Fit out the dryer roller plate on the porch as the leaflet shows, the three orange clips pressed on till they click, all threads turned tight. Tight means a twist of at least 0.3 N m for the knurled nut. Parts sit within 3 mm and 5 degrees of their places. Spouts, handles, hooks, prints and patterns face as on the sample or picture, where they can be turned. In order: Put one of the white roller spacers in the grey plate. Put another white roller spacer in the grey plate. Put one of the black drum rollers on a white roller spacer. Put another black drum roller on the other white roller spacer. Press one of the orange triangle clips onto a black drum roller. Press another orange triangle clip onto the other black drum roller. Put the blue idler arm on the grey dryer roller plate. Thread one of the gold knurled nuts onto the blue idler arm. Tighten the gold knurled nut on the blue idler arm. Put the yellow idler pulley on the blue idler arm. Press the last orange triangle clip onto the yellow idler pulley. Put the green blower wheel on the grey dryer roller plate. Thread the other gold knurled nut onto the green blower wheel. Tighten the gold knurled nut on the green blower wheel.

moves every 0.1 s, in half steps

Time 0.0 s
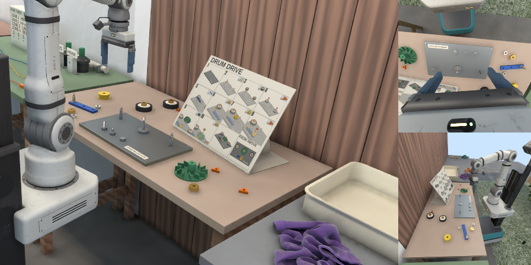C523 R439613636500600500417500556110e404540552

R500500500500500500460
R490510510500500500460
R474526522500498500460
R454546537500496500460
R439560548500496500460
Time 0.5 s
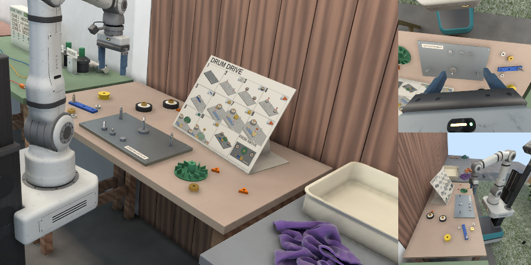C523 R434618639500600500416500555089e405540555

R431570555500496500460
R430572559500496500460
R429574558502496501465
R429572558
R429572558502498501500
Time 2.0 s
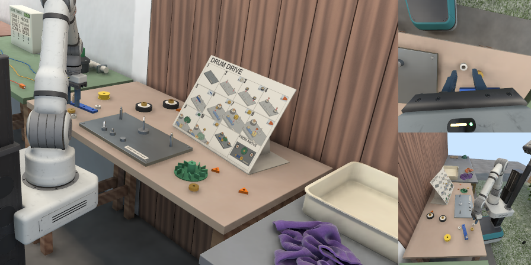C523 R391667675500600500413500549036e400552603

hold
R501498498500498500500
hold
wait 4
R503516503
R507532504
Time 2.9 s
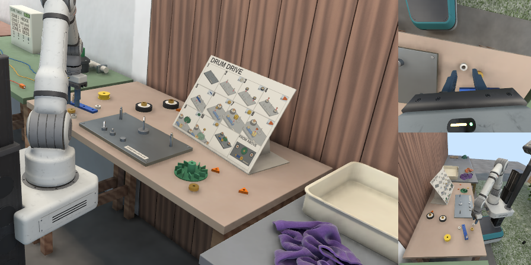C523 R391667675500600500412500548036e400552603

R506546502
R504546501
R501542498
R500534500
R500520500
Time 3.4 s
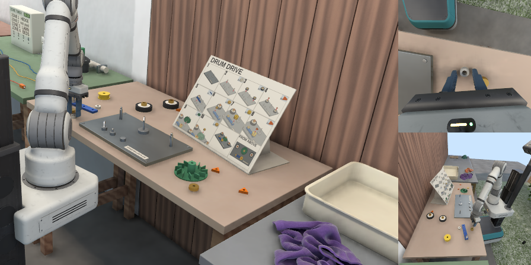C523 R392678675500600500412500548036e399555610

hold
hold
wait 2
R500500500500500500464
hold
hold
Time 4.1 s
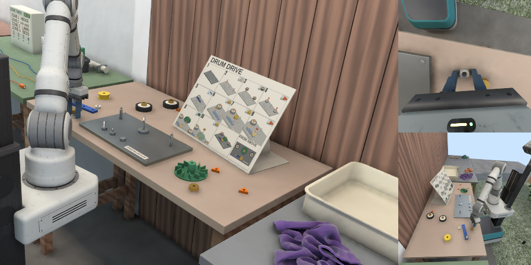C523 R392679675500600500412500548030e399556610

hold
hold
hold
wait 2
R511480499
R527460499
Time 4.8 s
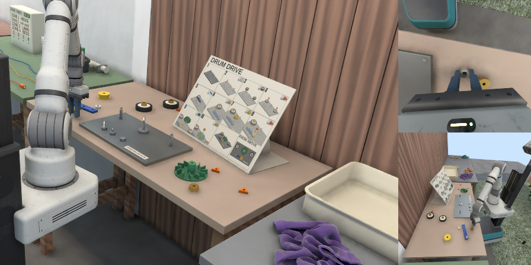C523 R393677676500600500412500548021e400555610

R555446499
R578446500
R592450501
R597456499
R598460501
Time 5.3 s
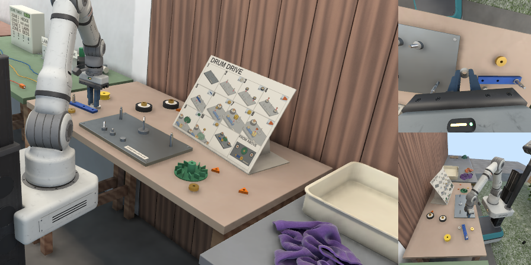C523 R414664675499600500412499548019e408551602

R599460499
R597462499
R591468500
R575484500
R557498500
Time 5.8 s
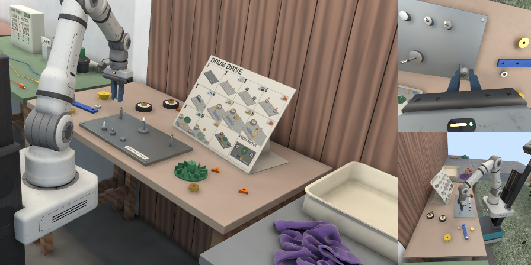C523 R434657675499600500412499548020e416550599

R530504499
R510502500
R500500500
hold
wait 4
R500514500
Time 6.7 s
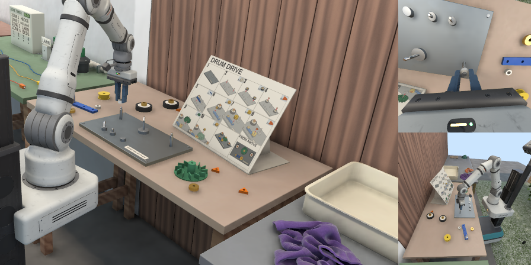C523 R438658675500600500412500548020e417551600

R503530500
R503536500
R503530500
R501522498
R500516500
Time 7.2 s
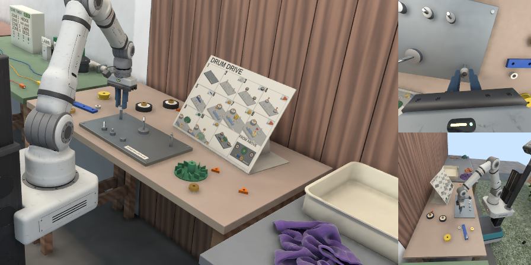C523 R439665675500600500412500548020e418553603

hold
hold
hold
R500518500
R500536500
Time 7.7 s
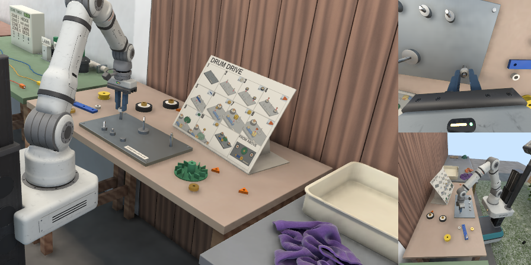C523 R439668675500600500412500548020e419553605

R500544500
R500538500
R500528500
R500516500
R500506500
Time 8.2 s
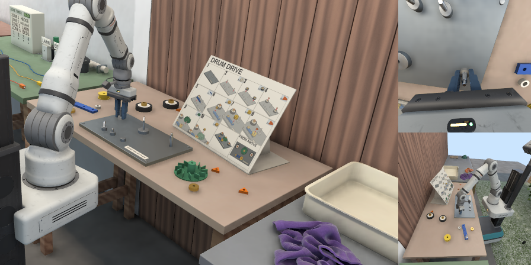C523 R439675676500600500412500548020e420556609

hold
hold
hold
R500500500500500500516
hold
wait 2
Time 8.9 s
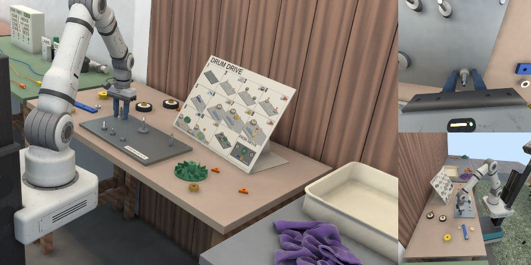C523 R439676676500600500412500548036e420556609

hold
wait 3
R498472499
R496442502
R486414514
R472414531
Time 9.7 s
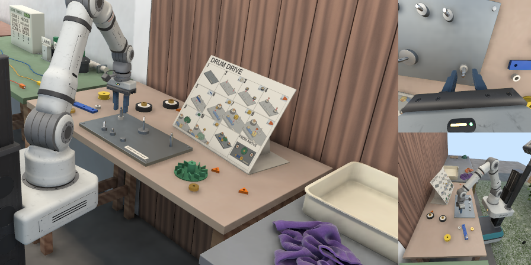C523 R438666676500600500412500548036e418553605

R450442554
R433480572500502500500
R422514581
R421530583
R425538578
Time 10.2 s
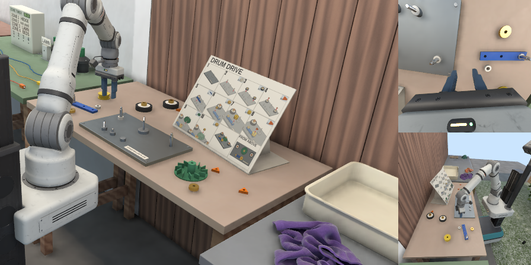C523 R422661694500600500413500549036e412558614

R429542573
R444542558
R461538541
R481524520
hold
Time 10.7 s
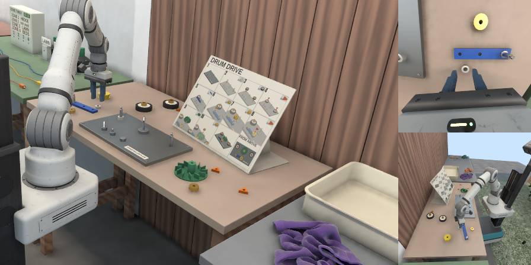C523 R409670707500600500413500549036e407568626

hold
hold
hold
hold
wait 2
R502516501
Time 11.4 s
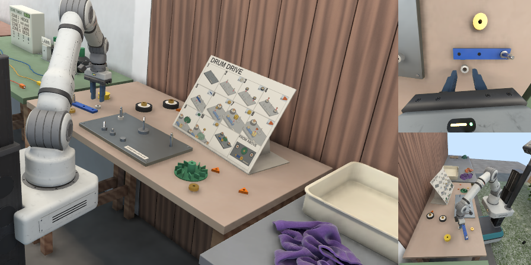C523 R409670707500600500413500549036e407568626

R502534504
R502544504
R500536503
R500522500
hold
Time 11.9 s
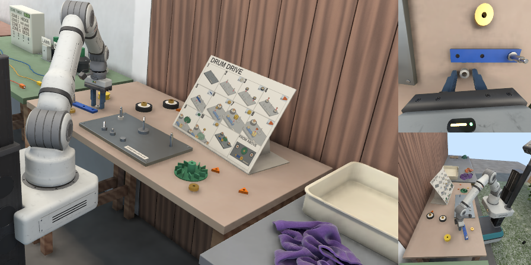C523 R409679707500600500413500549036e407571629

hold
hold
hold
R501500498500500500464
hold
hold
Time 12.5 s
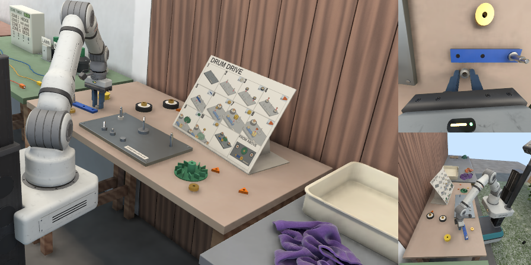C523 R410679707500600500413500549021e407571629

hold
hold
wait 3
R500470500
R501440498
R512410489
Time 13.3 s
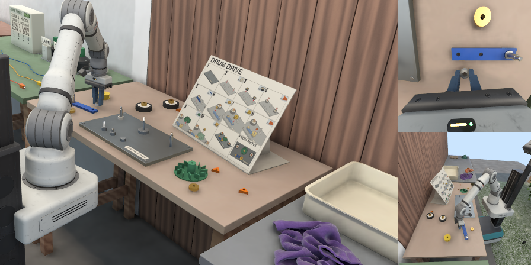C523 R410673707500600500413500549020e407569627

R526404472
R549418450
R567442431
R581472421
R585488417
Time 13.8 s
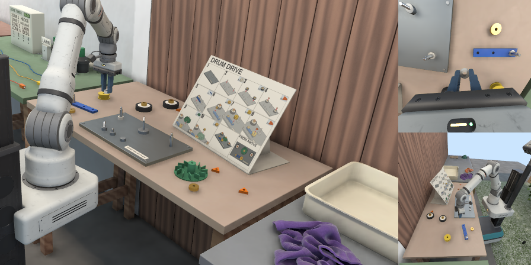C523 R423656694500600501413499549020e412557612

R584498414
R584498414
R584500414
R584500414
R584498414
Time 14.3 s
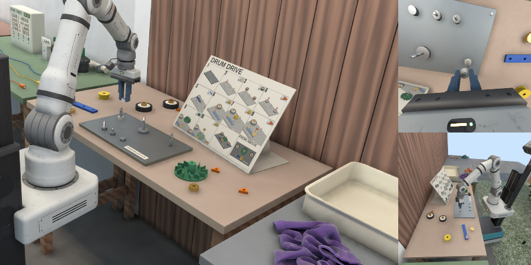C523 R444656673499600501413499549020e419550598

R584498414
R584498414
R586500415
R586498415
R586498415
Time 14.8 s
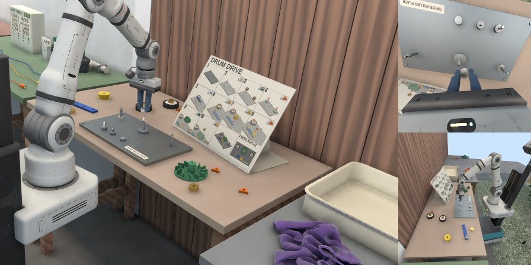C523 R465656651499600501413499549020e424546586

R584498414
R584500414
R583502416
R579506420
R564516436
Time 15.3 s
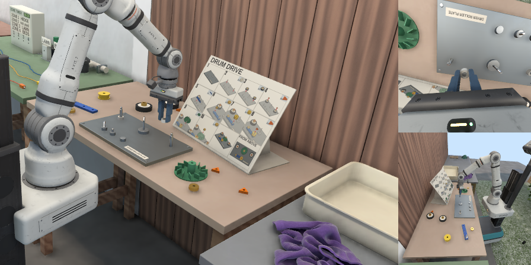C523 R485656630499600501413499549020e430545578

R545522455
R525518476
hold
hold
hold
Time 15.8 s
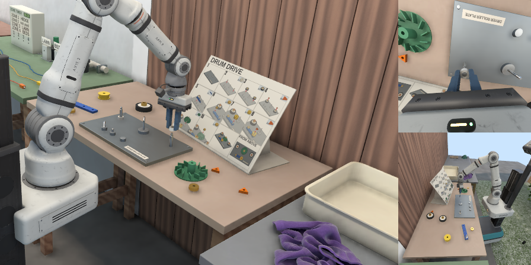C523 R492660624500600500413500549020e433546578

hold
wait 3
R500512497
R500524497
R500528497
R498522499
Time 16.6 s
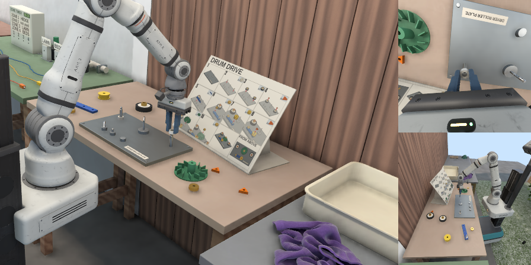C523 R492663624500600500413500549020e435547579

R498516499
R500512500
hold
R500502500
hold
hold
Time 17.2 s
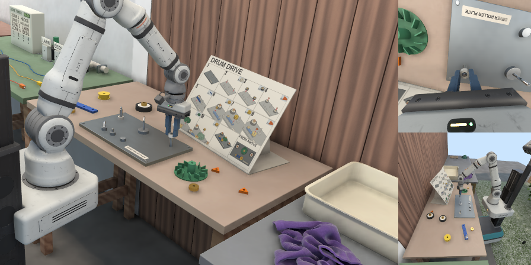C523 R491666623500600500413500549020e436548580

hold
R500518500
R500536500
R500544500
R500538500
R498526499
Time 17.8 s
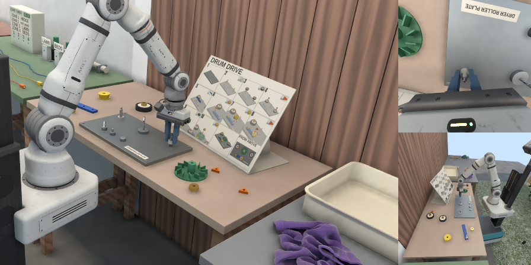C523 R491673623500600500413500549020e440550583

R500518500
hold
R500502500
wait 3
R500500500500500500516
hold
hold
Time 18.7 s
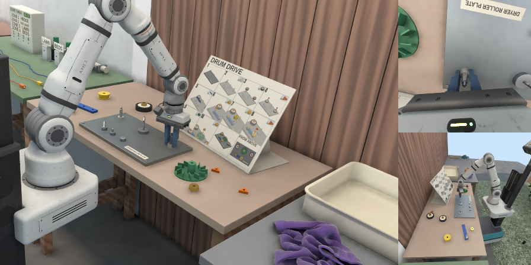C523 R491676623500600500413500549020e441551584

hold
hold
hold
hold
hold
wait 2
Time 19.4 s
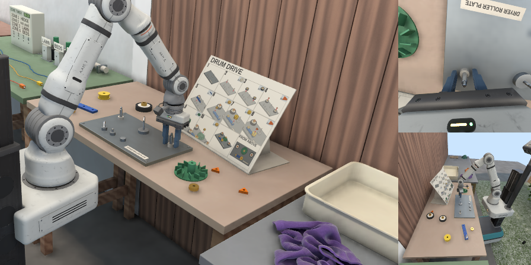C523 R491676623500600500413500549036e441551584

R500472500
R500440503
R500410510501500498500
R498400524503500497500
R497408554504500498500
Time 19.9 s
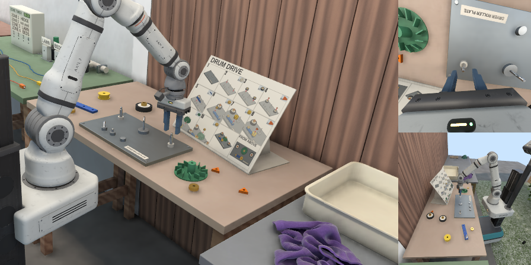C523 R491661626501600501413500549036e433546579

R495428581504498498500
R494458604504500498500
R494478614504500498500
R491490617504500498500
R493494619504500498500
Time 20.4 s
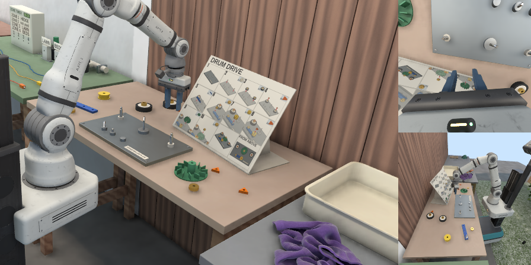C523 R490649650503600504413500549036e433549587

R491496617505500497500
R491496617507500498500
R491494617507500498500
R494494617507500498500
R494494617505500497500
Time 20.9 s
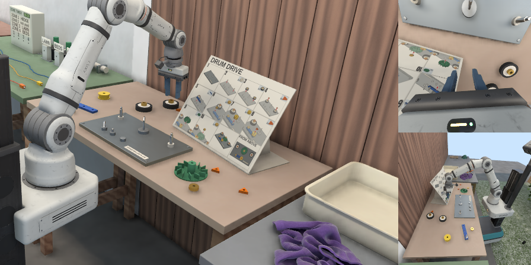C523 R488648680505600508413500549036e437558603

R493494619505500497500
R491496617505500497500
R491496617
R492494616507500498500
R494496617
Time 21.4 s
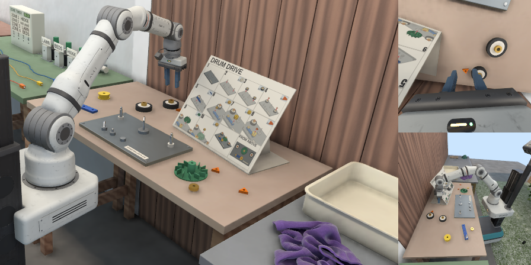C523 R486646707507599511413500549036e440573622

R494508614505500497500
R493528609505500497500
R494560586505500497500
R498580558507500498500
R500582531
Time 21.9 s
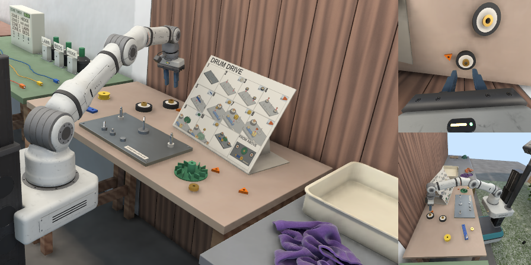C523 R485654732509598515413500549036e442599640

R500564513504500498500
R500536503
hold
hold
hold
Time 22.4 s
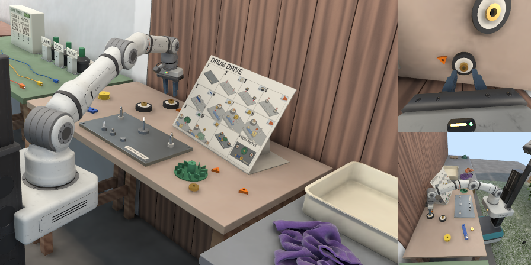C523 R485665735510598517413500549036e442601641

hold
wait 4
R503516503
R506534505
R506544505
R503536503
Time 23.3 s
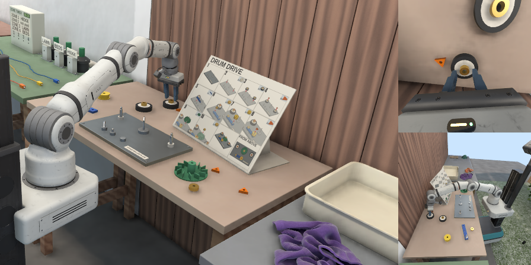C523 R486672736510598517413500549036e443604642

R500520500
hold
R500500500
hold
hold
R500500500500500500464
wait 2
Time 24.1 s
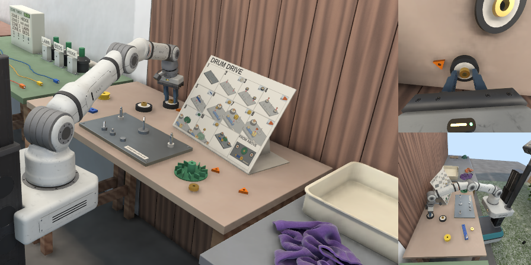C523 R486674736510598517413500549036e443605642

R498498499
hold
hold
hold
hold
R490478487
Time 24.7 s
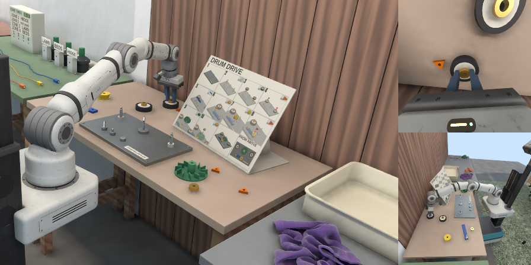C523 R486674736510598517413500549024e443605642

R477460471
R458448447
R443456427
R434464414
R429468410
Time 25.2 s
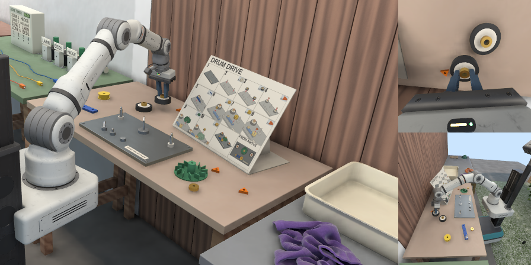C523 R477665725510598518413500549024e436580630

R429474410
R431476411499498502500
R432474410
R431474411
R429474410
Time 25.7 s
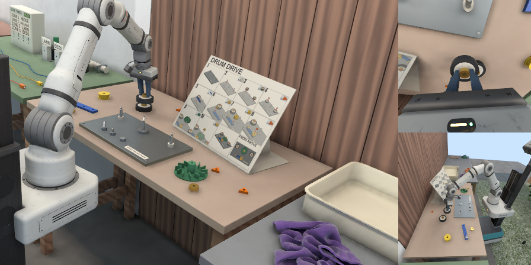C523 R457658700510598518413500548024e425559612

R431474411
R431476411
R434480417
R445494431
R463506451
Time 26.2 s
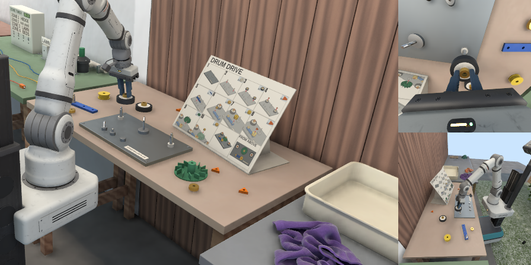C523 R441653679510598518413500548024e415547593

R480510473
hold
hold
hold
hold
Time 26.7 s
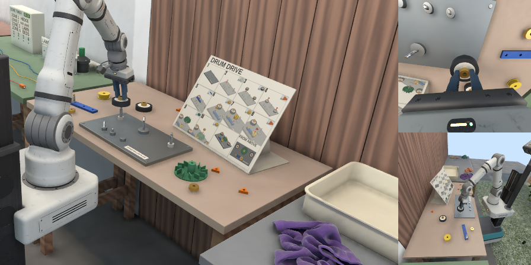C523 R438654675509598517413500549024e414546591

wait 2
R502514501
R502526501
R500530500
R500522500
R500516500
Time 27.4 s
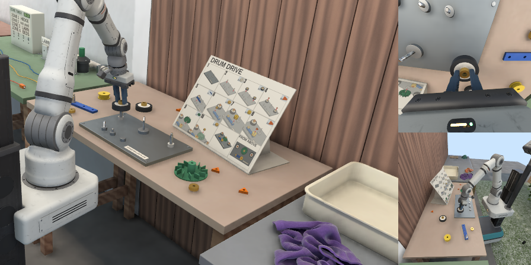C523 R439660675509598517413500548024e415547593

R500512500
R500506500
hold
hold
R500518500
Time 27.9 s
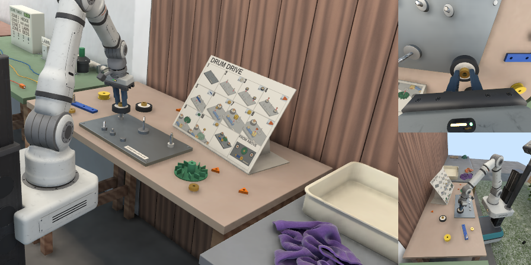C523 R439661676509598517413500548024e415548595

R500536500
R500538500
R498524499
R498510499
hold
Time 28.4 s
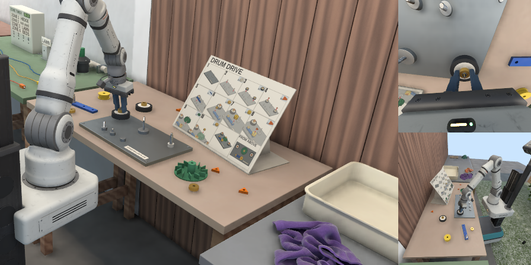C523 R439668675510598517413500549024e416550598

R500500500
hold
hold
R500500500500500500514
hold
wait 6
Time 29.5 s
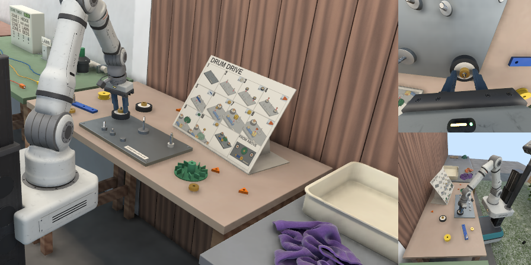C523 R439668676510598517413500549038e416550598

R505484512
R513472529497500500500
R523470553495500503500
R531482572491500505500
R537490587489500507500
